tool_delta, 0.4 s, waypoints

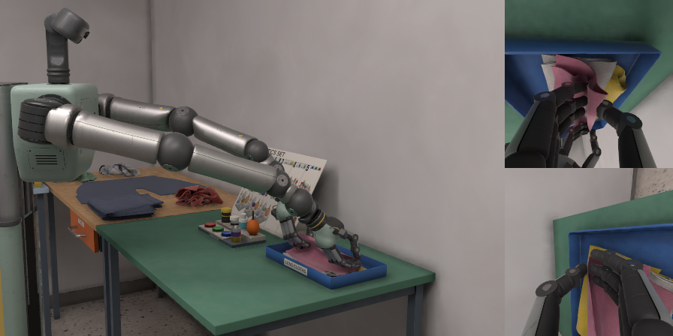R 285 516 1549, 68 71 16, -59 66 -46, 0, tips 0 -10 145, 23 12 147, 0 7 144, -23 12 147. L 166 514 1696, 44 87 -20, 79 -27 55, 1, tips 0 10 144, 23 -12 146, 0 -8 144, -23 -12 147. Base. Camera 566, 0 17 99, 100 0 0

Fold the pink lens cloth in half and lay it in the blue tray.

R500500500498500500504t500490500i500500500m500504503r500500500 L501500500500501499499t500494497i500500501m500510495r500500500 B500500500
